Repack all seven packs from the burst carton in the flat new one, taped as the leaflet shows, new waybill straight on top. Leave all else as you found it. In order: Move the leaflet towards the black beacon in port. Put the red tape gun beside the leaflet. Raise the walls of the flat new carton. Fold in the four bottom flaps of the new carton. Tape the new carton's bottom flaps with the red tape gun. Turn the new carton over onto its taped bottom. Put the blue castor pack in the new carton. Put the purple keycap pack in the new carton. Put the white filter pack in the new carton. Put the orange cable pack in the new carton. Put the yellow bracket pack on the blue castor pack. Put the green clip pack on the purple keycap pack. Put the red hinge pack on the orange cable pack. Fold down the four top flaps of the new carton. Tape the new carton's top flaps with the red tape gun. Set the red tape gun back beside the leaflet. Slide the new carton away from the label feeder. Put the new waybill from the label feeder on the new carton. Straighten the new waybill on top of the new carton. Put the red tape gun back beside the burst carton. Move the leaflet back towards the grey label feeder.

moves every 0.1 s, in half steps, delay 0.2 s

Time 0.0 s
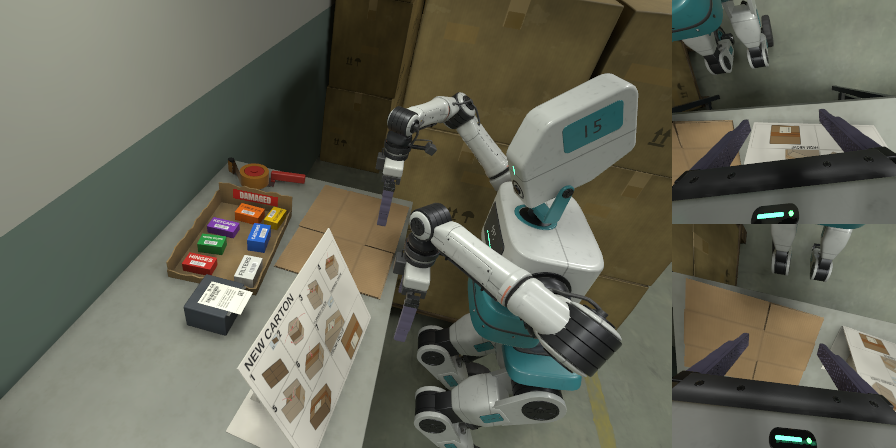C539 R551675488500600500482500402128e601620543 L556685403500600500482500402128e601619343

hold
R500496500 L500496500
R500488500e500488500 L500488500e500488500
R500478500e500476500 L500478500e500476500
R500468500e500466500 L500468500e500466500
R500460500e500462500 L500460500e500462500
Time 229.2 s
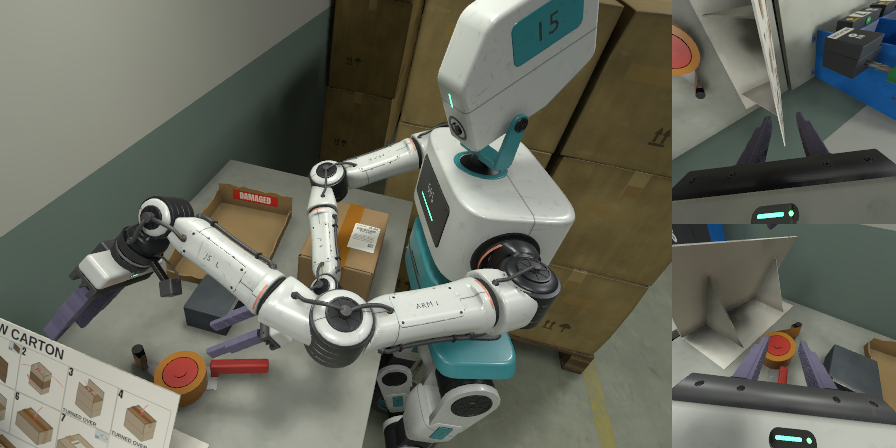C539 R454691382414550489487500599055e509639463 L404652356436573476474450418045e513616338

Re503512503
Re510538507
Re519558511
Re525562509
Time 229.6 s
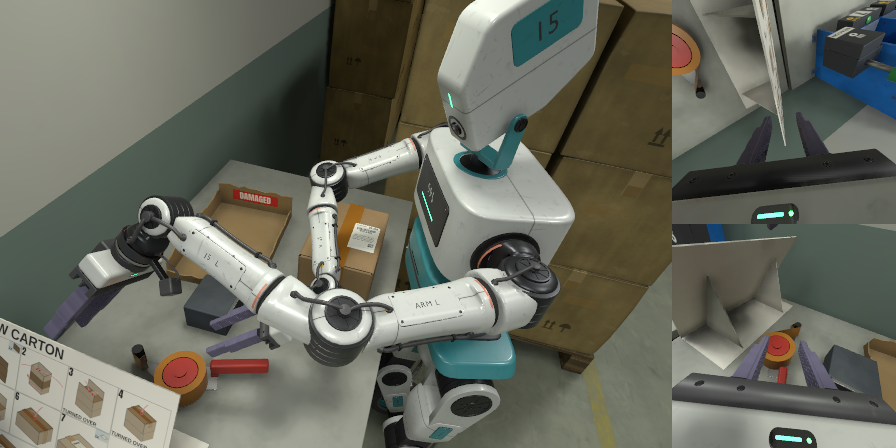C539 R454690382414550489487500599055e510640463 L404652356437573476474450418045e512616338

Re529562504
Re532560501
R499504502e534556498
R500530504499502502500e531546494
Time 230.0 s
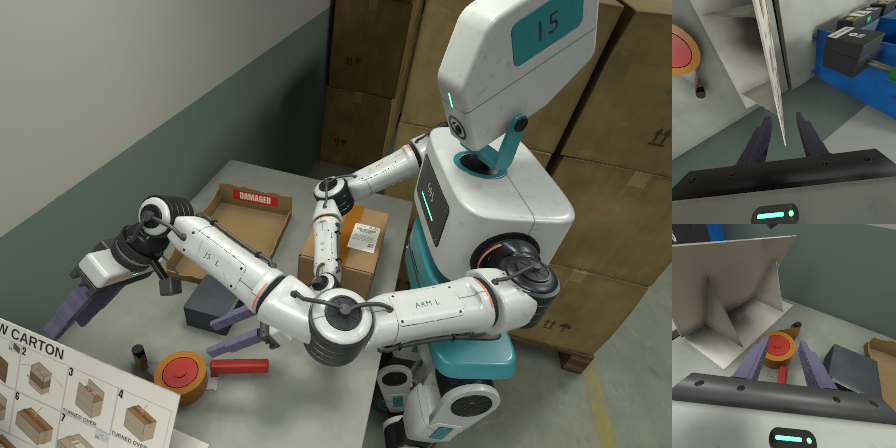C539 R454691382414550489487500599055e515653465 L404652356436573476474450418045e512616338

R499564506499506502500e527536492
R499582508500506500500
R499584508500504500500
R499584506500502500500
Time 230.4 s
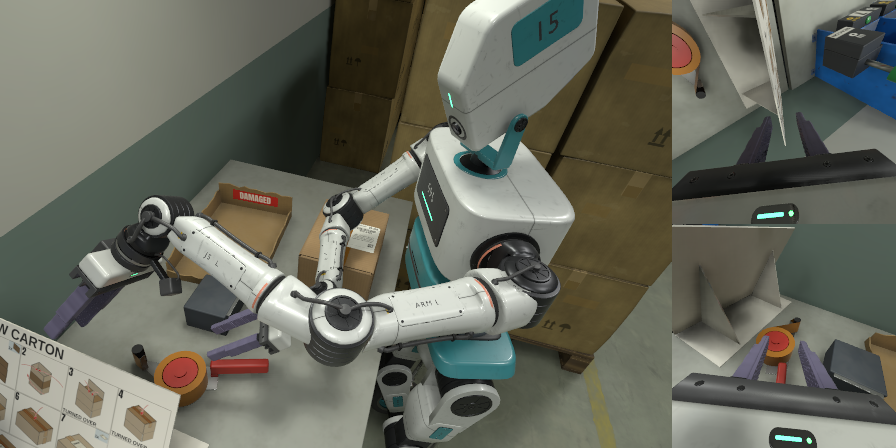C539 R454700383414550492490500600055e523665464 L404652356437573476474450418045e512616338

R500584504
R501572503
R502556501
R502534501
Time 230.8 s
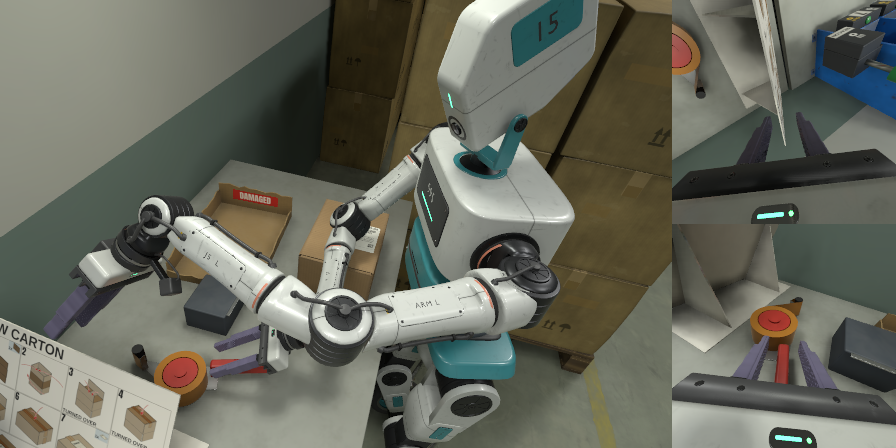C539 R453716385414550493492500600055e527669462 L404652356437573476474450418045e512616338

hold
R501502498500500500500
R500500500500500500460
R500500500500500500460
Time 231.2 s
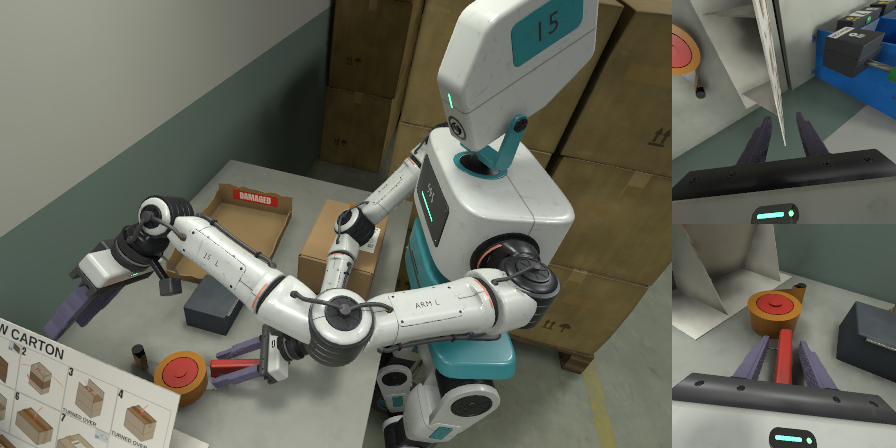C539 R454724385414550493492500600055e529671460 L404652356437573476474450418045e512616338

R500500500500500500460
R500500500
R500500500500500500460
R500500500500500500472
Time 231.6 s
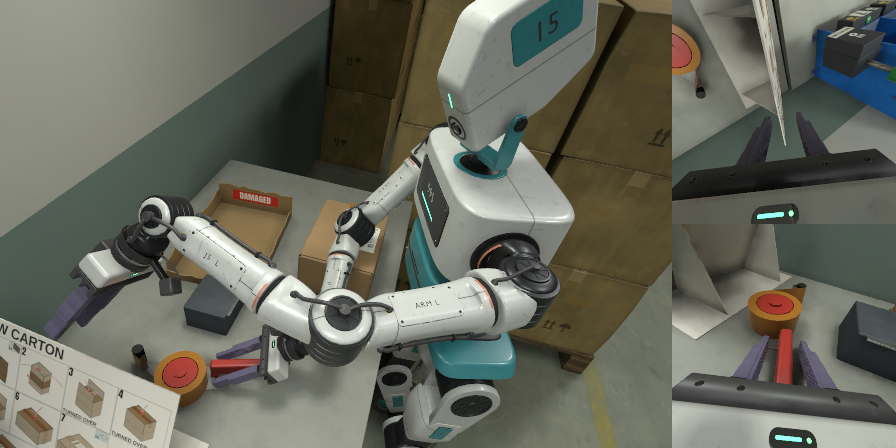C539 R453724385414550493492500600049e529671460 L404652356436573476474450418045e512616338

hold
hold
R500476500
R499450502
R497418503
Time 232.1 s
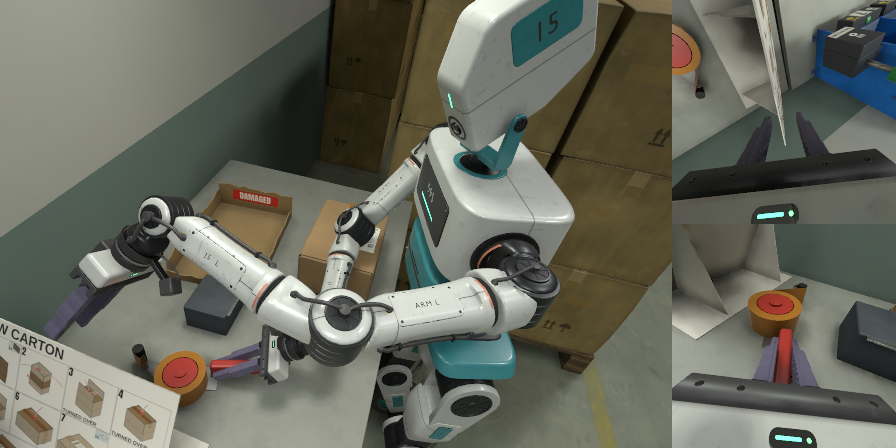C539 R454724385414550493492500600022e529670461 L404652356437573476474450418045e512616338

R496402509
R493388532
R487386558
R483400589499502508500
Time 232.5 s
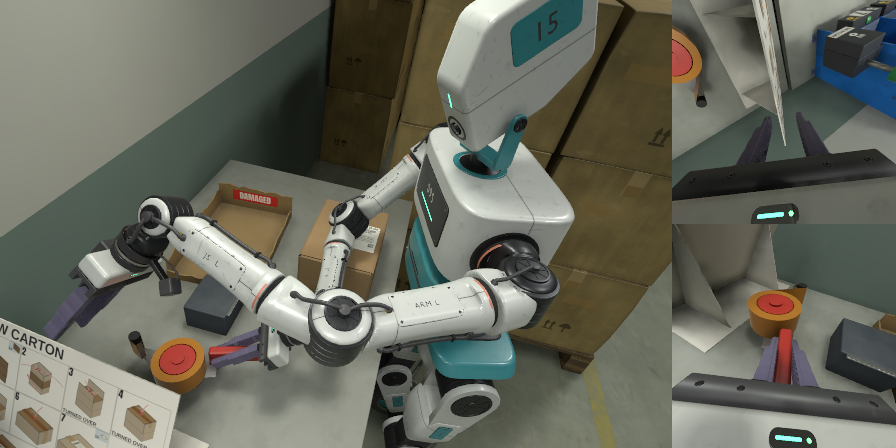C539 R454710386415551493492500600022e524668464 L404652356437573476474450418045e512616338

R480422609
R484442626500504511500
R492454632499504513500
R501468636499504513500
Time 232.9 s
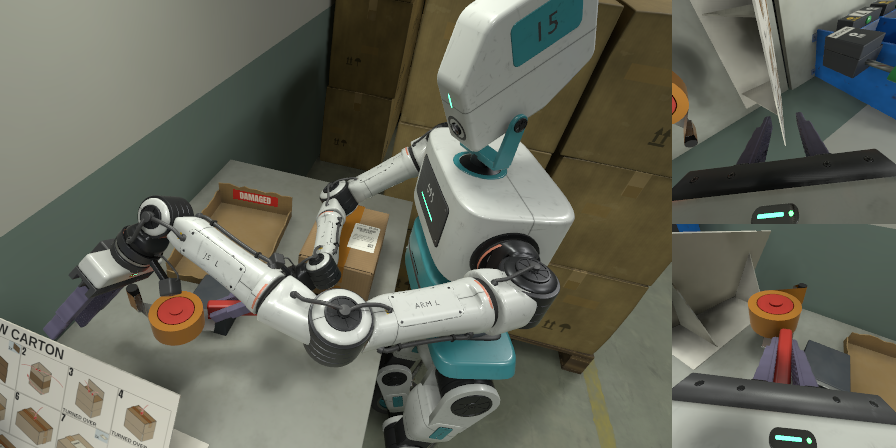C539 R451690404414550492491500600022e518663483 L404652356436573476474450418045e512616338

R507478637499506513500
R514486637499506513500
R518490637500506515500
R520492638500506515500
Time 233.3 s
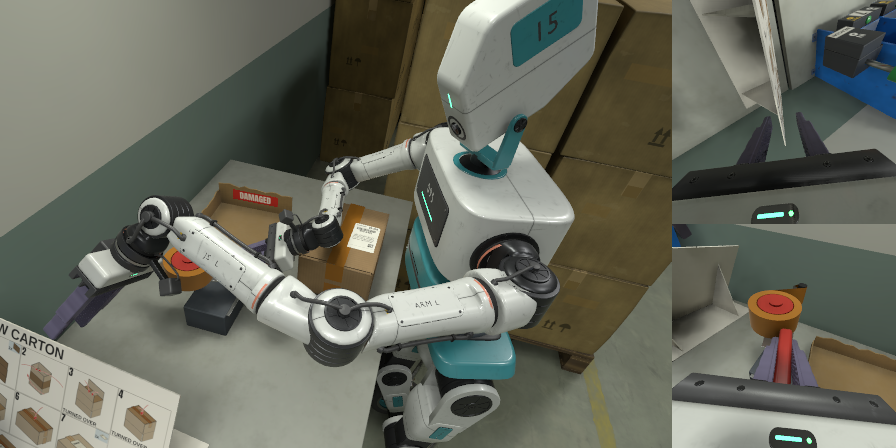C539 R450683433410543494494500600022e522661511 L404652356436573476474450418045e512616338

R521492636500506515500
R521492636500506515500
R521494636500506515500e590440588
R521494634501506513500e589430575
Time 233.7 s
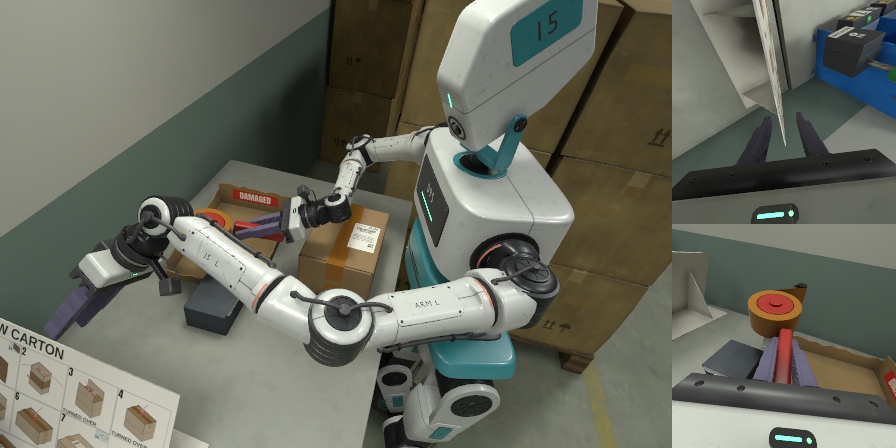C539 R454681463406534497497500600022e538654537 L404652356437573476474450418045e512616338

R523494635500506511500e590426559
R523496635499506506500e586418549
R523498637501506503500
R523496637501506503500
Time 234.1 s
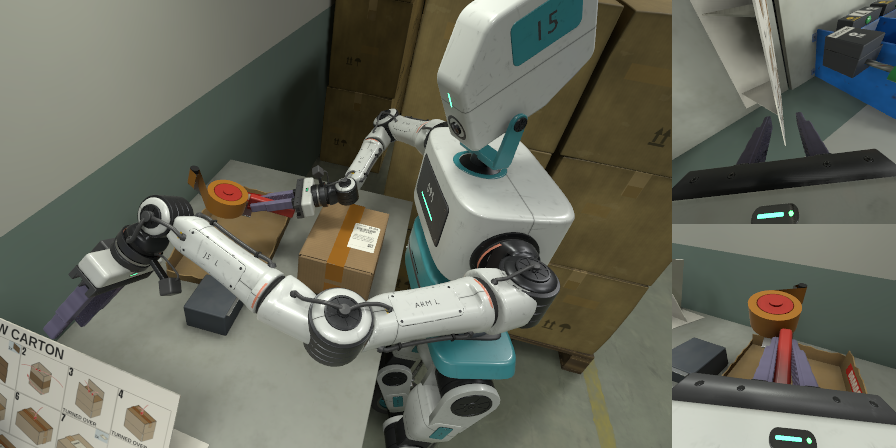C539 R459681492403526500500500600022e559639555 L404652356437573476474450418045e512616338

R523498635501508503500
R521502636501508503500
R516506636498508504500
R510516636499508502500
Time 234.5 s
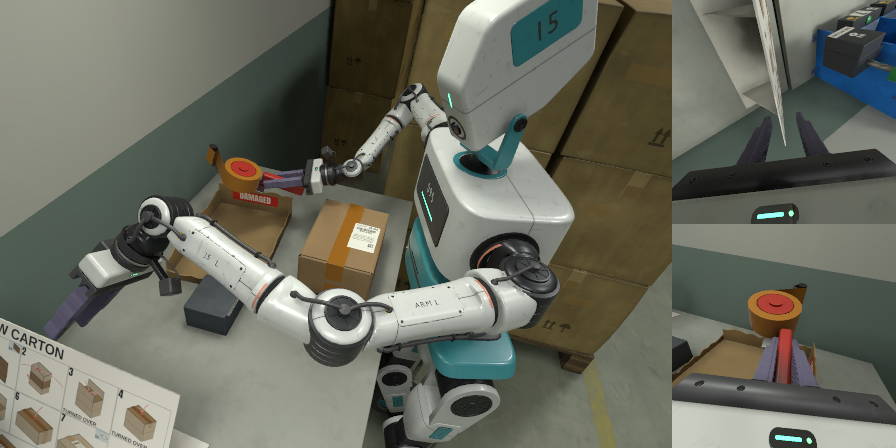C539 R464681522403525503503500600022e575620561 L404652356437573476474450418045e512616338

R503526632
R497536630500504500500
R492546626499504497500
R487556619497504492500
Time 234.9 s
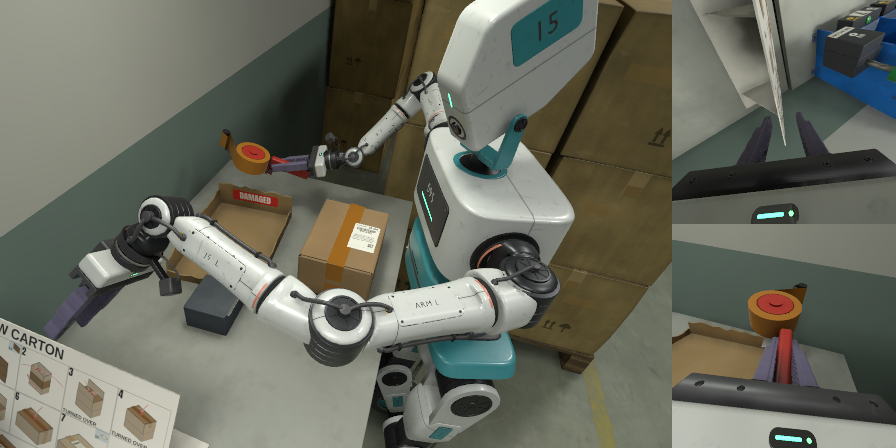C539 R466685552403525507507500600022e580613561 L404652356436573476474450418045e512616338

R483566613497504488500
R483580602497502481500
R489594585497502477500
R495592557498502479500e449556486
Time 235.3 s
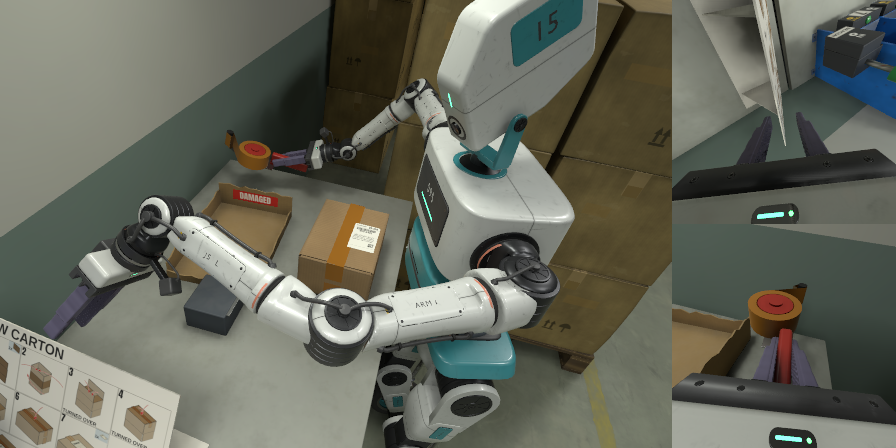C539 R463698579406533508508500600022e576620561 L404652356437573476474450418045e512616338

R495582526498502484500e450546484
R493558506499502493500e464540486
R499546497499500497528e482536487
R499522497
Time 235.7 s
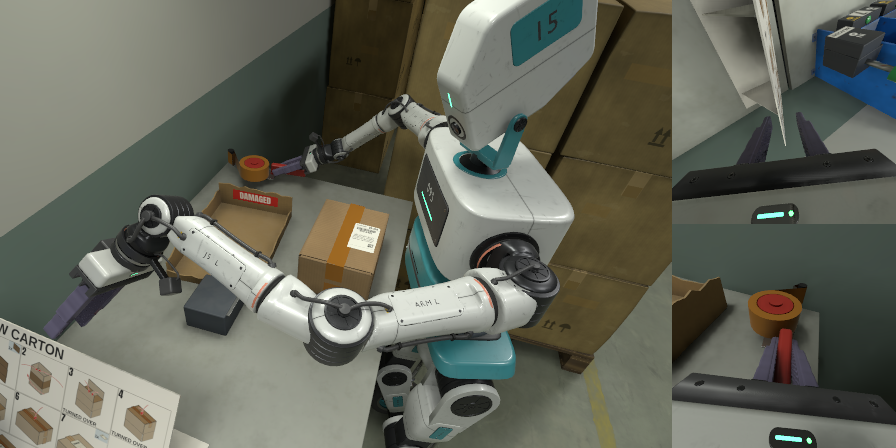C539 R461718592413549508509499600022e565632558 L404652356437573476474450418045e512616338

hold
hold
R501502498
hold
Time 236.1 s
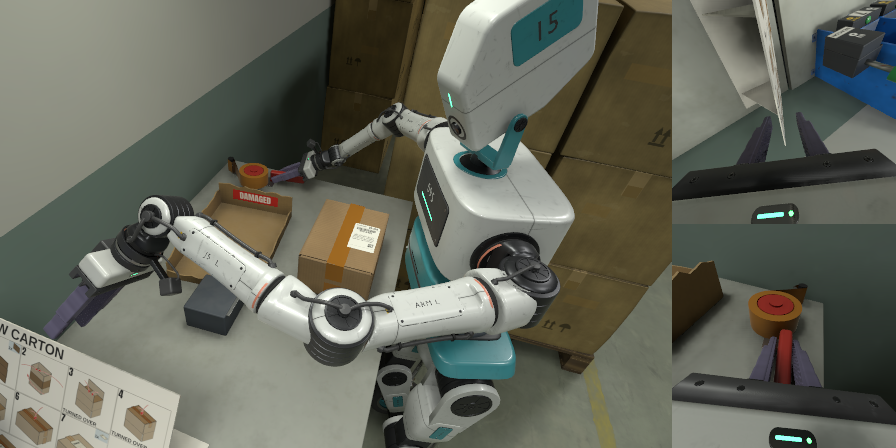C539 R461724592414550508509500600039e563637556 L404652356436573476474450418045e512616338

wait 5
R502500501
hold
hold
hold
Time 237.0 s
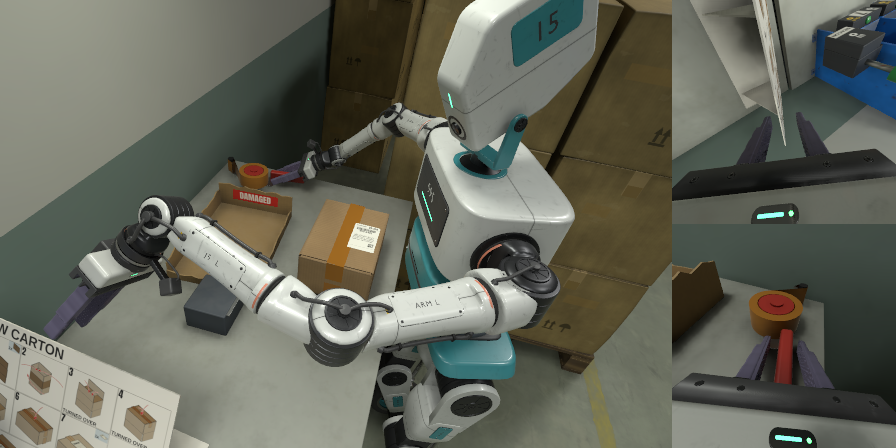C539 R461724592414550508509500600050e563637556 L404652356437573476474450418045e512616338

R507460499 L494530499500504500500
R516422498 L486562496500506500500
R527406499499500506500 L485572485
R533410495501498513500 L486564476
R544416495501498518500 L489552475
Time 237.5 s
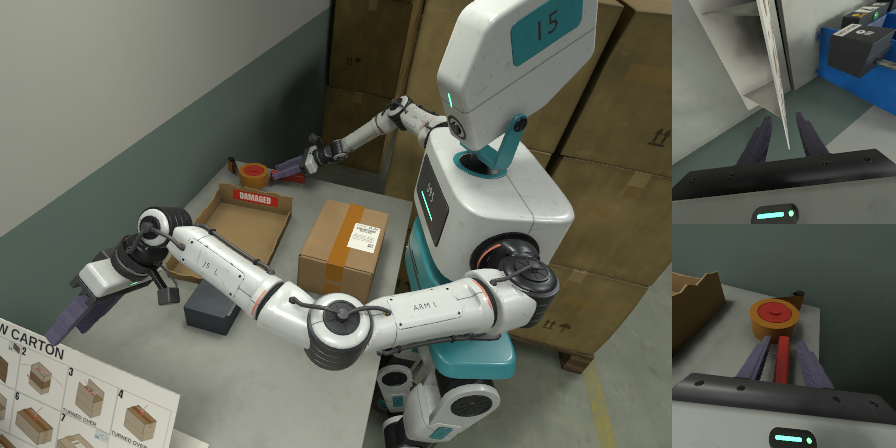C539 R463716592414550508509500600050e568630559 L403658356436574477472450418045e512619338

R546424494502498521500 L492538479
R530454496 L497520488
R510486498500500504500 L500506496
hold
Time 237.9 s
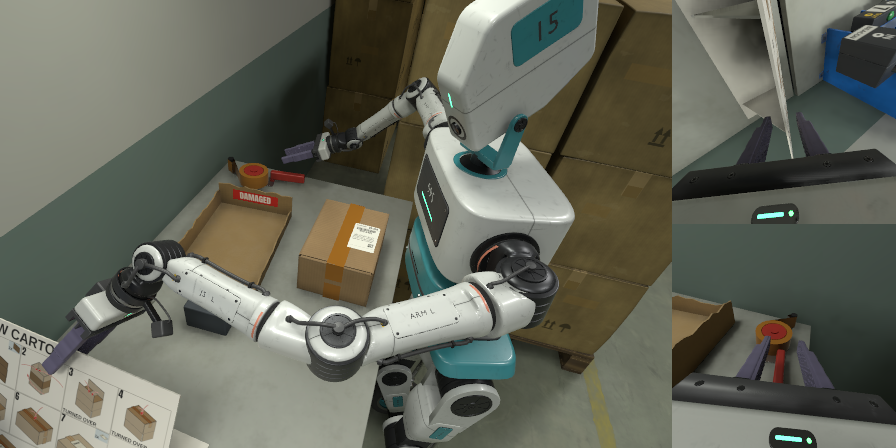C539 R472698591408539508509500600050e579616561 L400670351436573477471450418045e513625338

L500500500500500500494
hold
hold
hold
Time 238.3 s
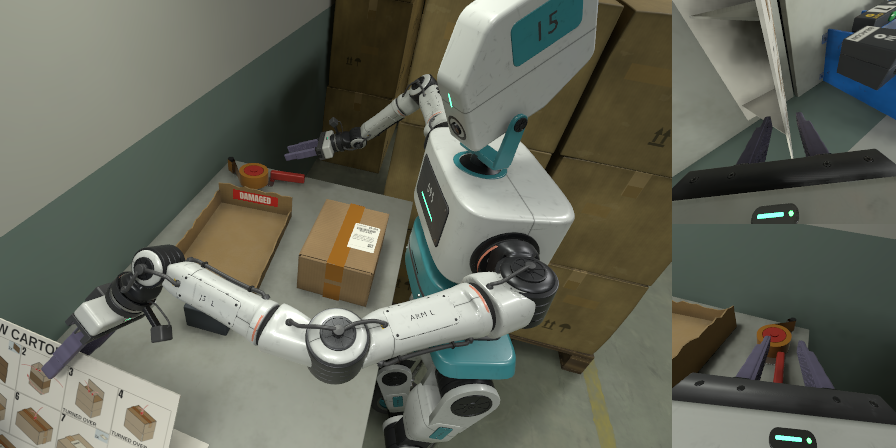C539 R473696591408538508509500600050e580615561 L400671350436573477472450418045e513625337

L500500500500500500494
hold
L500500500500500500494
hold
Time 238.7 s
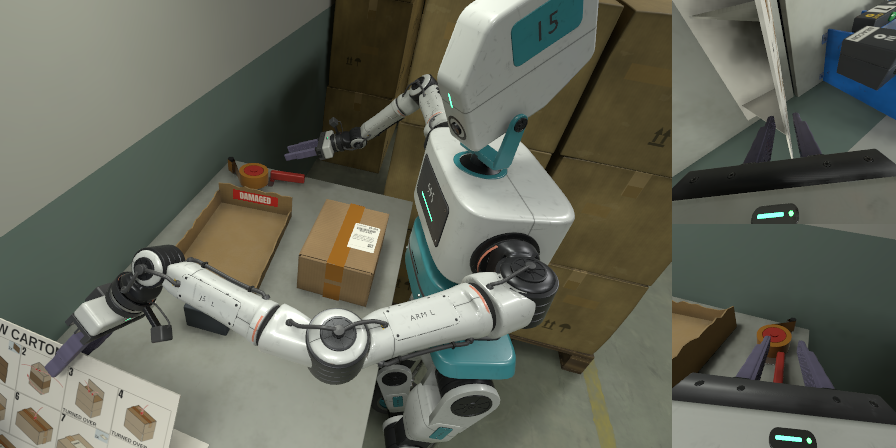C539 R473696591408538508509500600050e580615561 L400671350436573477472450418033e513625337

L500500500500500500494
hold
L500500500500500500494
hold
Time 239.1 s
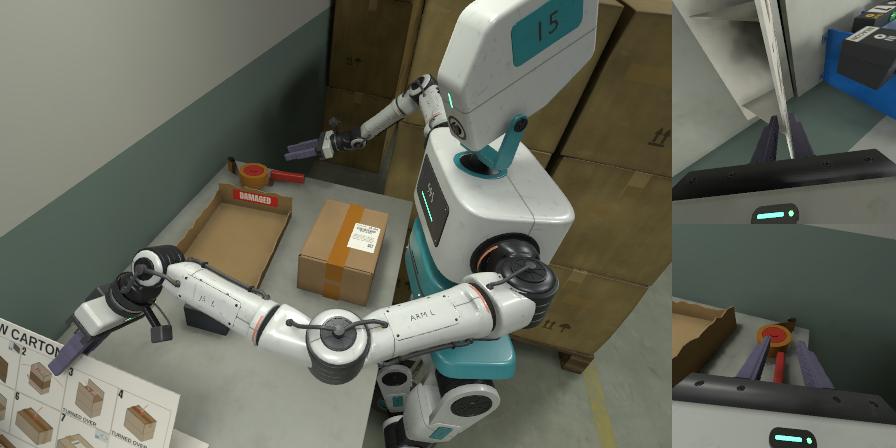C539 R473696591408538508509500600050e580615561 L400671350436573477472450418021e513625337

L500500500500500500495
hold
L500500500500500500497
hold
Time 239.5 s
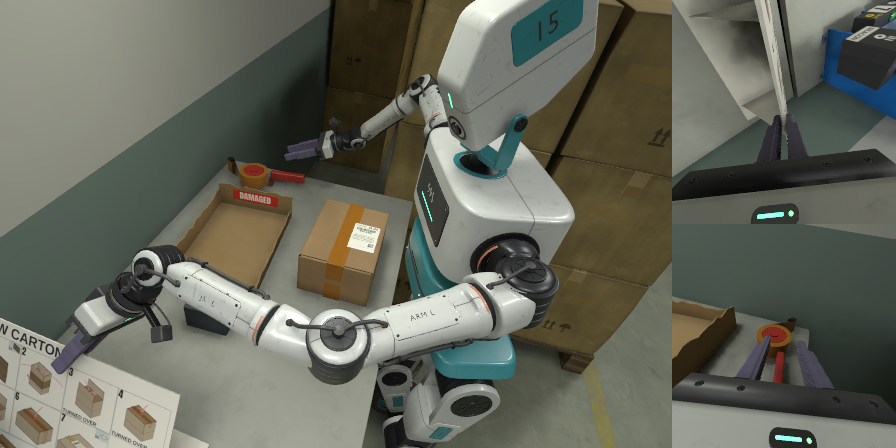C539 R473696591408538508509500600050e580615561 L400671350436573477472450418010e513625337

L500502500500500500497
hold
hold
hold
